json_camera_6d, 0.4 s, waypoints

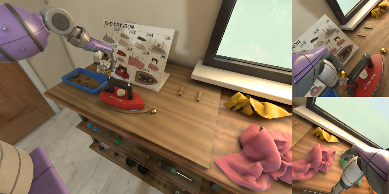R 382 143 201, 0 73 68, 65 -52 55, 96, tips 15 -12 123, 21 106 124, 4 106 125, -13 107 122. L -157 -112 536, 1 73 69, -74 46 -49, 17, tips 15 -30 124, 24 -61 125, 6 -62 125, -10 -42 56. Base. Head 41 43. Camera 459, 0 -73 -68
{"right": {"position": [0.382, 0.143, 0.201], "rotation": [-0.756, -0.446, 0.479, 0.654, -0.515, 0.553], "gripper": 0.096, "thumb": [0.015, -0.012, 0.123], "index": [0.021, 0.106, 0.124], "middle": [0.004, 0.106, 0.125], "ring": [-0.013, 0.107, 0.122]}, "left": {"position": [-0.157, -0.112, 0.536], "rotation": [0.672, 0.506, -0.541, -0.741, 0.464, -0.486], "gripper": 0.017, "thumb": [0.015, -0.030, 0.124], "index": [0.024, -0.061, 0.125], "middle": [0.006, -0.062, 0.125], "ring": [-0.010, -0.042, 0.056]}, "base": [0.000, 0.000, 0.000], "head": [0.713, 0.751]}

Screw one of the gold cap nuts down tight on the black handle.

{"right": {"position": [0.382, 0.142, 0.201], "rotation": [-0.756, -0.446, 0.479, 0.654, -0.515, 0.554], "gripper": 0.096, "thumb": [0.015, -0.012, 0.123], "index": [0.021, 0.106, 0.124], "middle": [0.004, 0.106, 0.125], "ring": [-0.013, 0.107, 0.122]}, "left": {"position": [-0.157, -0.099, 0.549], "rotation": [0.672, 0.497, -0.549, -0.741, 0.463, -0.487], "gripper": 0.002, "thumb": [0.015, -0.042, 0.121], "index": [0.023, -0.055, 0.123], "middle": [0.006, -0.055, 0.122], "ring": [-0.011, -0.043, 0.056]}, "base": [0.000, 0.000, 0.000], "head": [0.712, 0.751]}
